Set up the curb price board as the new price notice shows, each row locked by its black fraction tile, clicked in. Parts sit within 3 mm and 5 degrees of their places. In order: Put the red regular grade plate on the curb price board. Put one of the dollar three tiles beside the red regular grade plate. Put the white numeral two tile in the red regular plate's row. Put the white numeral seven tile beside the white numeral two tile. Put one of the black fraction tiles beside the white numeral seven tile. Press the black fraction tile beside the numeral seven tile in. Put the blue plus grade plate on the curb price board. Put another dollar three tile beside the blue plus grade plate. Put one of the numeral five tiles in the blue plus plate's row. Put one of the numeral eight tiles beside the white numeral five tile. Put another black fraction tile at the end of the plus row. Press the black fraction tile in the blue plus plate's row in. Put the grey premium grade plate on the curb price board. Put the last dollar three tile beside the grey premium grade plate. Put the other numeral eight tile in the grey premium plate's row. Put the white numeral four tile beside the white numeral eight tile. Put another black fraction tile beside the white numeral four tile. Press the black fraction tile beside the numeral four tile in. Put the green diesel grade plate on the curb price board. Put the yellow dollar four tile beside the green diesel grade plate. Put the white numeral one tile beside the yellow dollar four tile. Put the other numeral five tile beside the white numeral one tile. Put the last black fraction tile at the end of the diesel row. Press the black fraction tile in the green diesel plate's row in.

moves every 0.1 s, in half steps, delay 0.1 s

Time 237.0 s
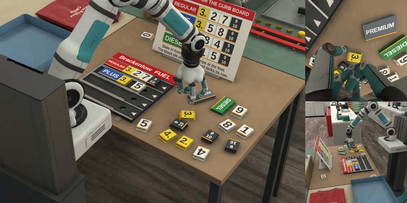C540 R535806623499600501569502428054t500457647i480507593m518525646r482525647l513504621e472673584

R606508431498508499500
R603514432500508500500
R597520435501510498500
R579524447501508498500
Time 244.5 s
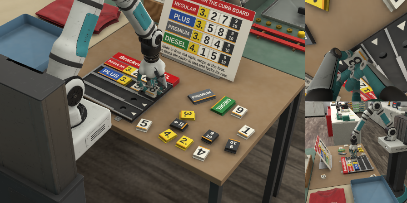C540 R495813647504600505420500560042t500473648i480507593m516525648r484525648l513504621e455669595

hold
hold
R502500496
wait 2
R501498498501498498500
hold
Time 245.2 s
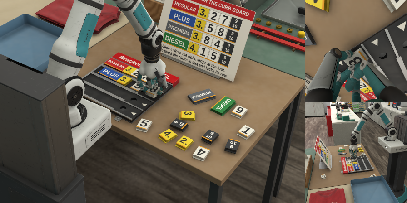C540 R495813647504600506420500559042t500473648i480507593m516525648r484525648l513504621e455669595

hold
R499506497
R499512497
R499514497
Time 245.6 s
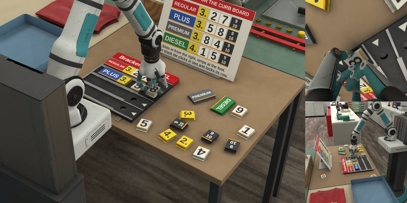C540 R495814647505600506419500559042t500473648i480507593m516525648r484525648l513504621e456670596

R497510501
R495506502
R493504501
R491502500
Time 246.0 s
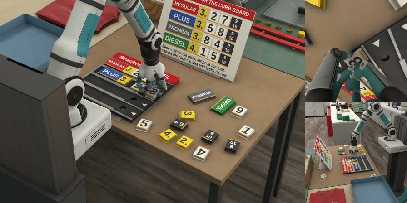C540 R495816648505600506419500559042t500473648i480507593m516525648r484525648l513504621e456671597

R487500503
R483500507495500504500
R480502512492500507500
R478504516492500507500
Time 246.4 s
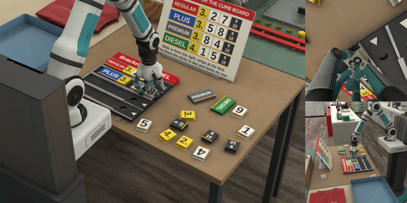C540 R492817649504600505419500559042t500473648i480507593m516525648r484525648l513504621e455671598

R481502515495500504500
R486500511
R491500504
R497500501
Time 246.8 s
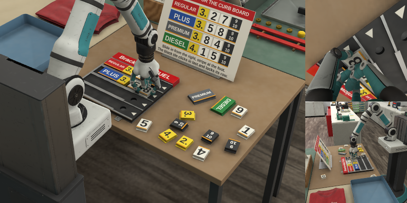C540 R488817652500600501419500559042t500473648i480507593m516525648r484524648l513504621e455673601

hold
hold
Rt500482499m502503500r498503500
Rt500486498m503505500r497505500
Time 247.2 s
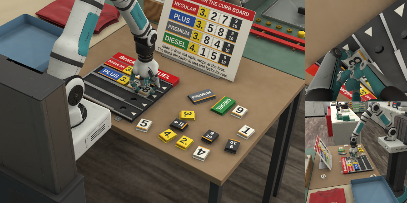C540 R488818652500600501419500559042t500472648i480507593m516525648r484524648l513504621e455673602

Rt500488496m504507500r496507500
Rt500481498m505508501
R499498497t500482500r499503501
Rt500488502m501502502r501499501
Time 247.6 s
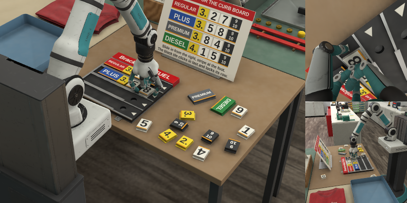C540 R488818652500600501419500559067t500447645i480507593m520531647r480530647l513504621e455673602

Rm498497502r502496501
Rm496493501r504493500
Rm496492501r503495500
Rm495489499r501499500
